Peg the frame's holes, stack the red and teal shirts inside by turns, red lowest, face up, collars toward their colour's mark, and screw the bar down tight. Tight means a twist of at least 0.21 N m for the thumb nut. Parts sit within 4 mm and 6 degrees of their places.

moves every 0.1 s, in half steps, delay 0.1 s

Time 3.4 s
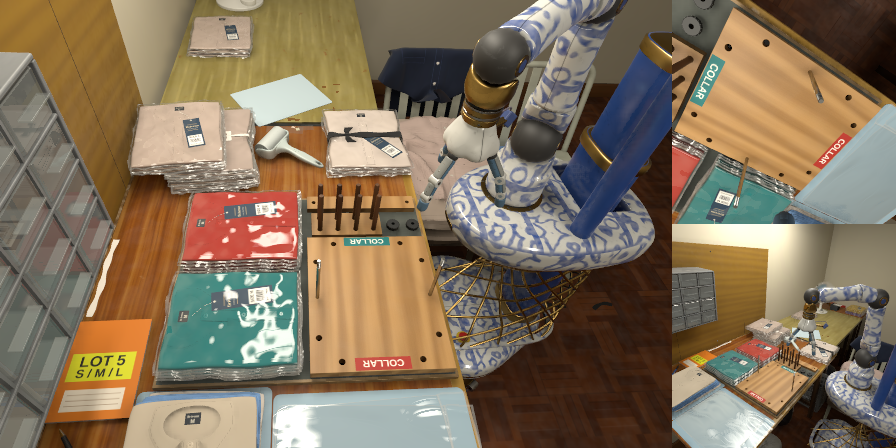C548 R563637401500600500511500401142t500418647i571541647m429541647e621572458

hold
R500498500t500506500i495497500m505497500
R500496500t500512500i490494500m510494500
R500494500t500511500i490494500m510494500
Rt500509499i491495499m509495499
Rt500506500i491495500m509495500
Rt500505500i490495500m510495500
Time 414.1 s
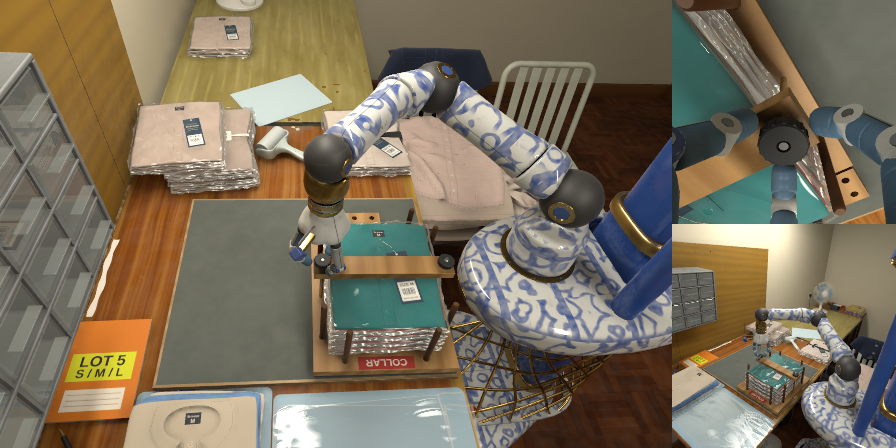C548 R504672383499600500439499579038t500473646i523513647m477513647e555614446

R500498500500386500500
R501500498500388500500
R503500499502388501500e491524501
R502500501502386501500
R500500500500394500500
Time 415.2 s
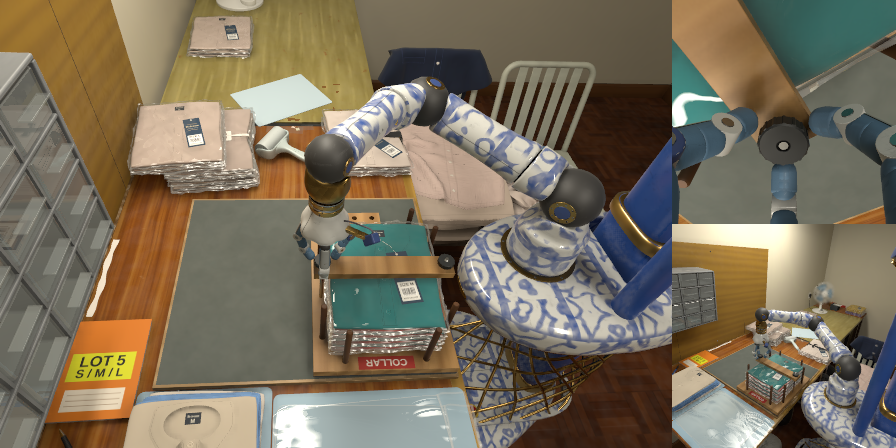C548 R504672383499600500415499447037t500473646i523513647m477513647e553623447

R500498500500506500500t500505500i495497500m505497500
R500500500500512500500t500505500i495497500m505498500e498504499
R500500500500550500500t500502500i497499500m501500500
R500500500500592500500t500503499i494498498m505497498
R500500500500610500500t500506497i490496495m508494495e505482498
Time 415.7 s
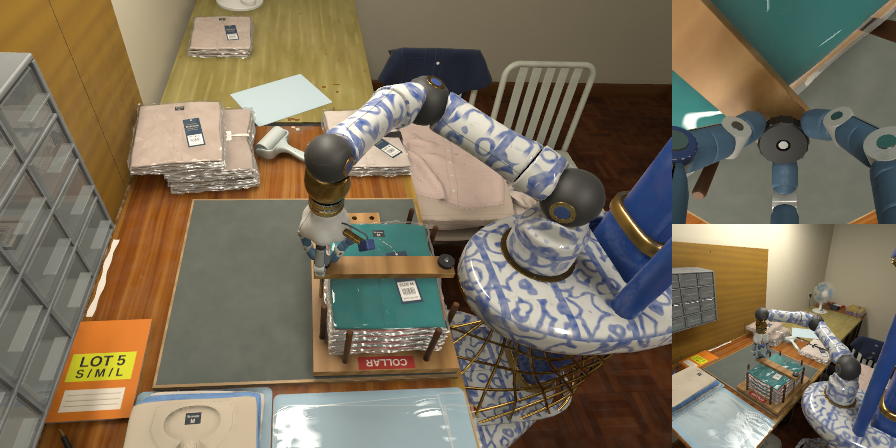C548 R504672383499600500404499473027t500478647i519510648m481512647e553623446

R500500500500614500500t500508496i487494493m512491493
R500500500500614500500i487495494
R500498500500614500500e507478498
R499498502500614500500i488496495m510492495
R499498502500614500500
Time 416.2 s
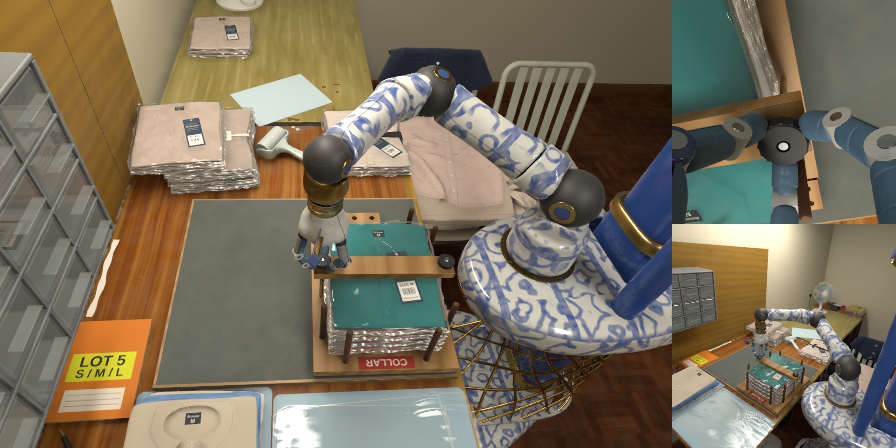C548 R504672383500600501430499571025t500480646i518509647m482511646e554617445

R502498501499614502500e511474498
R502498501499614502500
R502498501500614500500
R502498501500614500500e511472493
R502498501500614500500
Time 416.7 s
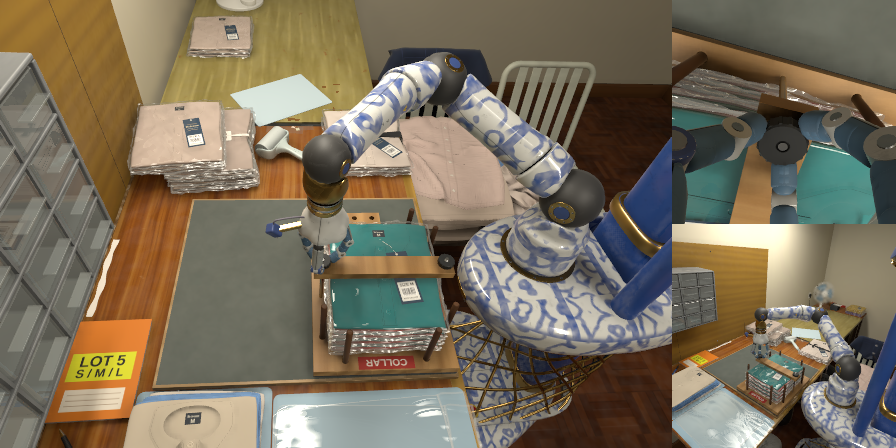C548 R504672383500600501530499595025t500479646i518509647m482511646e557609444

R502498501500614500500i487497495m510492495
R503498499500614500500
R503498499499614502500e513470487
R503498499500614500500
R502498501500614500500
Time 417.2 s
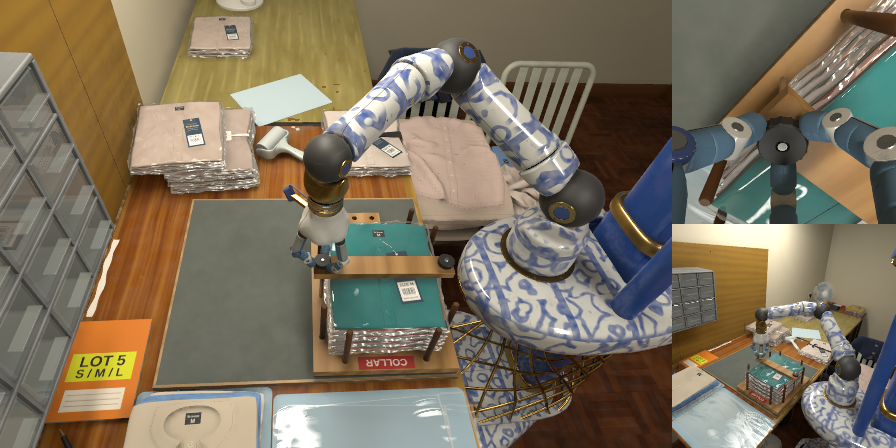C548 R504672383500600500596500529025t500479646i518509647m481510646e560600441

R501498498500614500500
R501498498500614500500e513470479
R501498498500614500500
R501498498500614500500
R501498498500612500500
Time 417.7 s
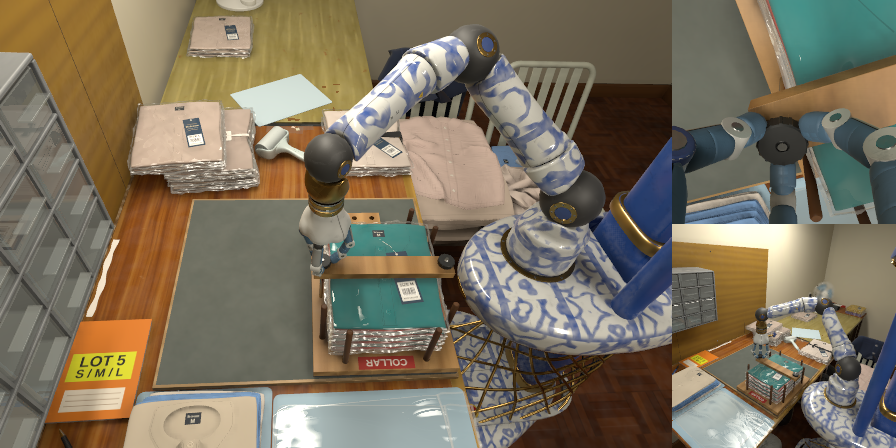C548 R504672383500600500562500422025t500479646i517509647m481510646e564591435

R500500500500612500500e512476472
R500500500500614500500
R500498500500614500500
R500498500501614498500
R498498499501606498500e507484473
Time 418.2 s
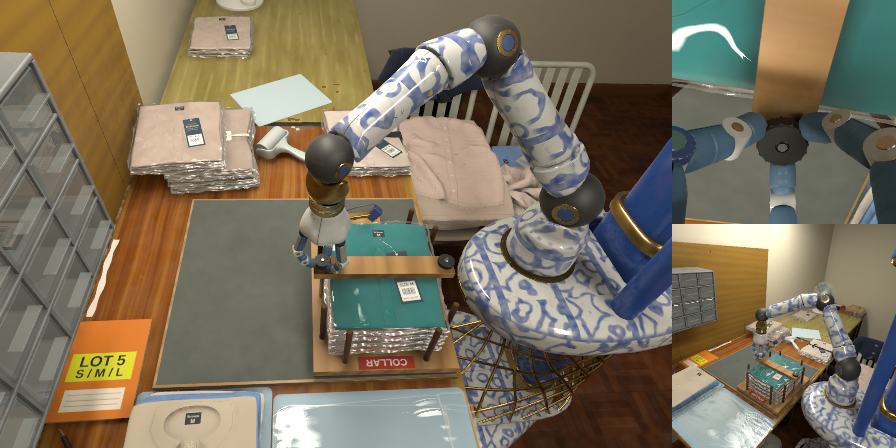C548 R504672383500600500461500408025t500479646i517510647m481510646e568584426

R499498502500566500500
R499498502
R499498502502504501500
hold
hold
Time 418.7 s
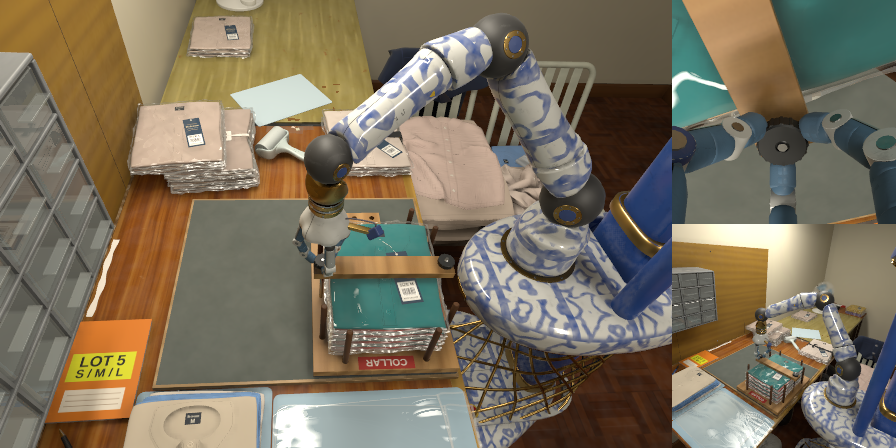C548 R504672383500600501427500431025t500479646i517510647m481510646e569581422

R499498502500496500500t500505498i491498496m509494496
Rt500502500i497499499m503498499
R499498502500496500500t500499500i501500500m499500500
R499498502500486500500t500499500i501500500m499501500
R499500502500448500500t500498500i501501500m498501500
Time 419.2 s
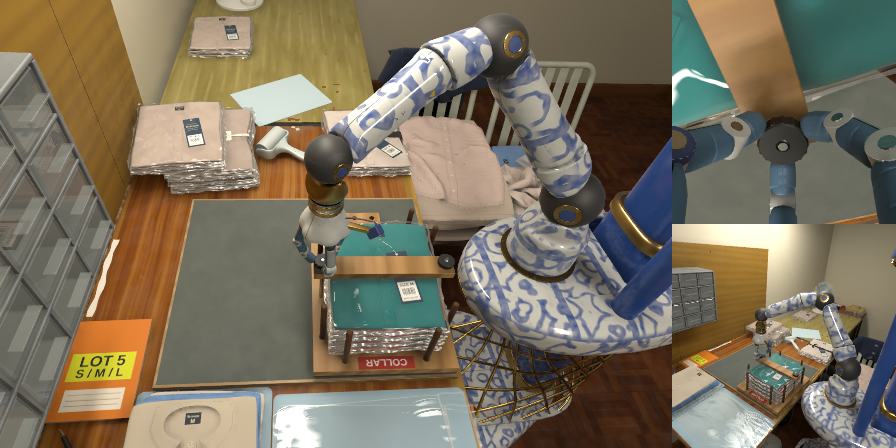C548 R504672383500600501430500429028t500478646i519510647m480511647e569581423

R502500501500410500500t500498500i501501500m498501500
R502500501500392500500t500496500i503502500m497502500e486524533
R502500501500386500500t500498500
R500500500500386500500i503502500
R500500500500388500500
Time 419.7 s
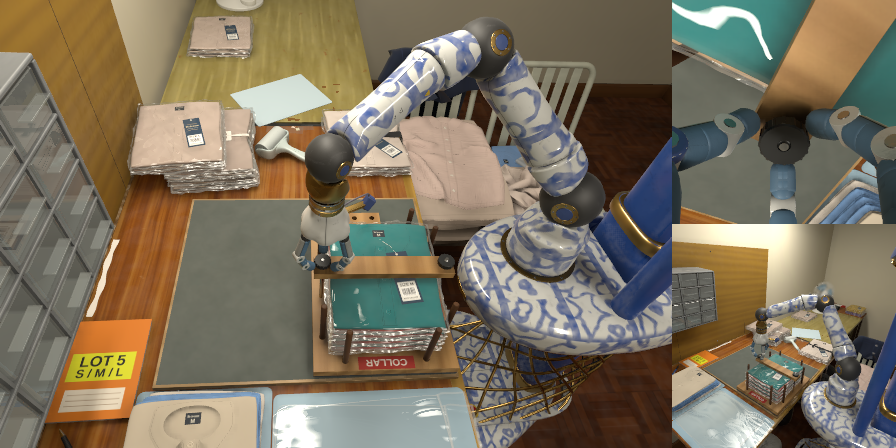C548 R504672383499600500512501401035t500474647i522513647m477513647e567586429

R500500500501388498500t500499500i502501499e483532530
R499500502501388498500
R498500499500388500500m500501500
R500500500500388500500
R500500500500386500500e485536525
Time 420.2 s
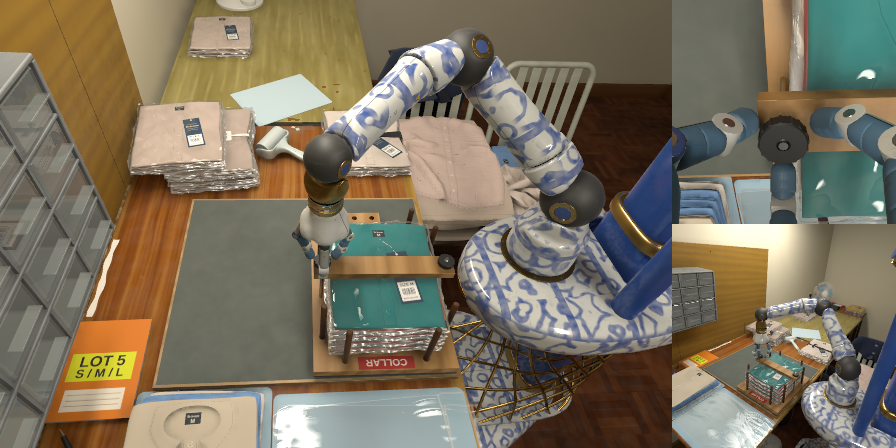C548 R504672383500600501593500462038t500473647i524514646m477513647e563594437

R500500500498386499500
R500500500500388500500
R498500499500388500500
R498500499500388500500e487536514
R500500500500386500500
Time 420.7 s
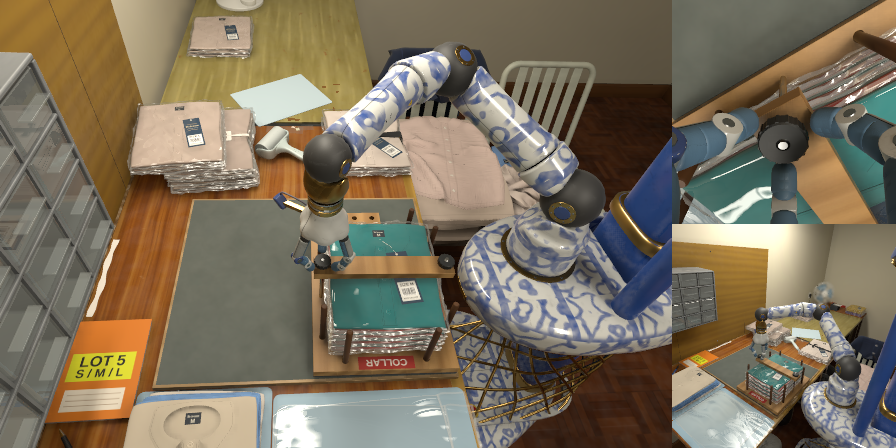C548 R504672383500600501578500563038t500473647i524514646m477514647e559603442

R501500498500386500500
R501500498500388500500
R500500500500388500500e488532511
R500500500500386500500
R501500498500388500500
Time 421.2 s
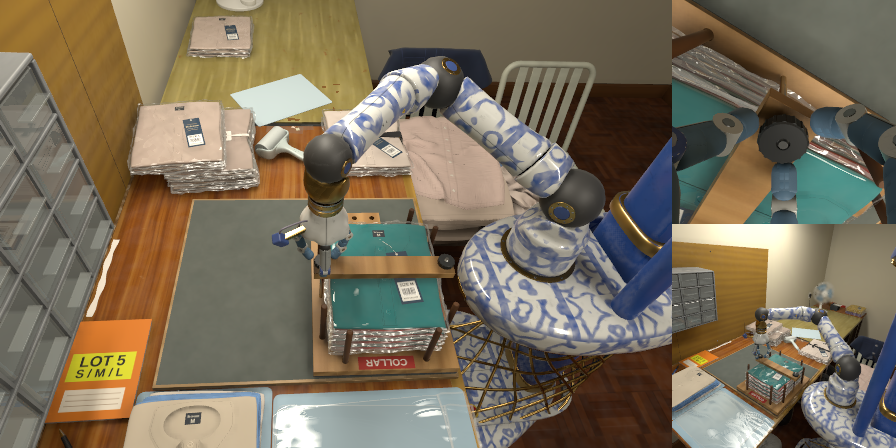C548 R504672383500600500482499598038t500473647i524514646m477514647e556611445

R501500498500388500500e490528503
R500500500501386498500
R500500500501388498500
R501500498500388500500e492526504
R503500499500386500500
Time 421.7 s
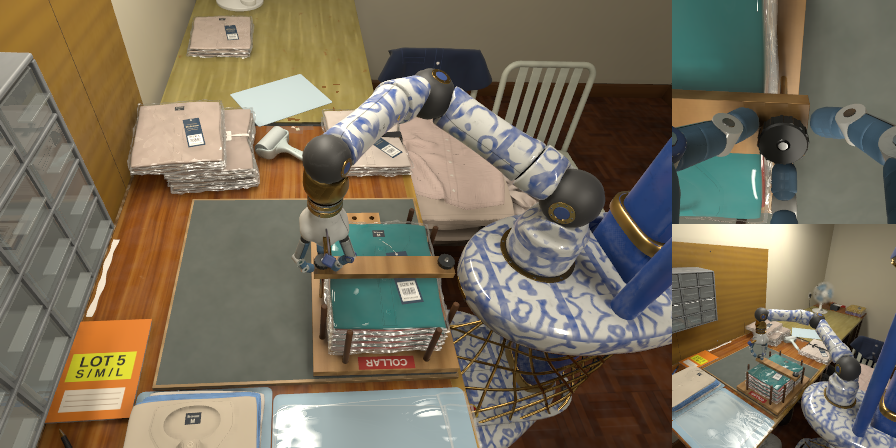C548 R504672383500600501405500532038t500473647i524514646m477514647e554618446

R500500500500386500500
R502500501500396500500e494520500
R502500501500436500500
R500500500500476500500
hold
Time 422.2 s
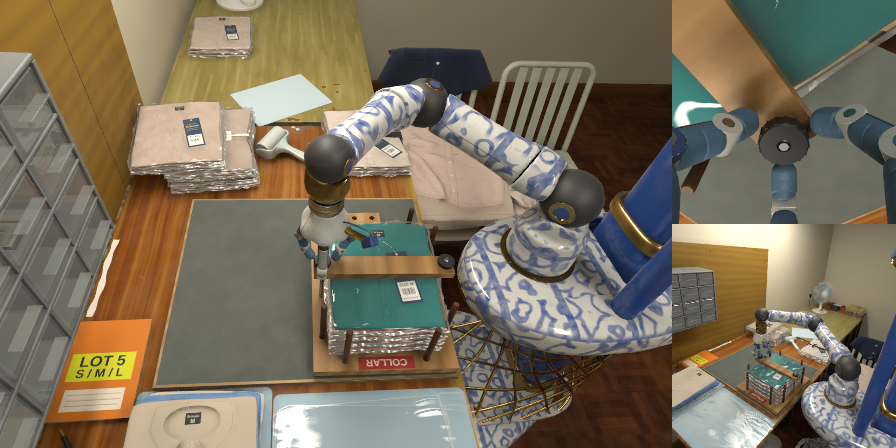C548 R504672383499600500412500452038t500473647i524514646m477514647e552624447

hold
R500500500500504500500t500503500i498499500m503498500
R500500500500506500500t500505500i496498500m505497500
Rt500505500
R500498500500512500500t500505500i496498500m505497500
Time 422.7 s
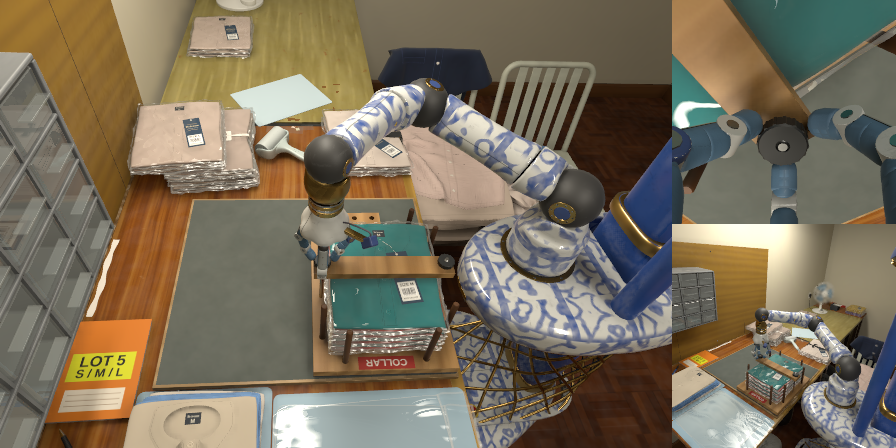C548 R504672383499600500412500453032t500477647i522513646m479512647e552624446

R500498500500550500500t500505500i496498500m501499499
R500500500500590500500t500499500i496498500e503486499
R500500500500608500500t500499499i496497500m500499499
R500500500500610500500t500505498i498498499m505496498
R500500500500610500500t500510497i494497497m509494497e507480498
